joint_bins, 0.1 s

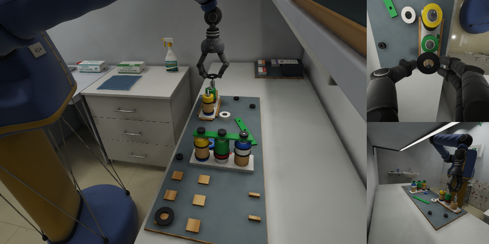R joints 107 6 -114 80 -72 21 8, 835 94 186, -2 -1 -100, -91 41 1, 49, tips 0 -36 176, 15 36 178, -15 34 178. Torso joints 704. Camera 561 -896 600, 9 82 -56, 98 -16 -8

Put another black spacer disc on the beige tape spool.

127 125 128 124 128 129 127 57 128 128 128 128 128 128 128 128 128 128
